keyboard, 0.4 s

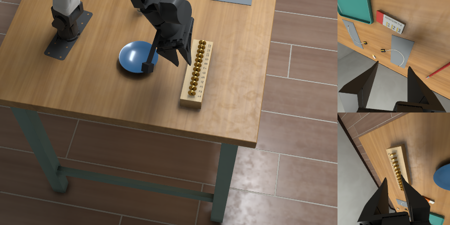R 17 1157 840, 46 89 -2, -86 45 25, 36. L 172 1179 1537, 26 84 -48, 30 40 87, 75. Camera 1292, -1 86 51, 100 2 0

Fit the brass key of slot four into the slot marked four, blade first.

R> a24 r8 s2 k2 e4 l3
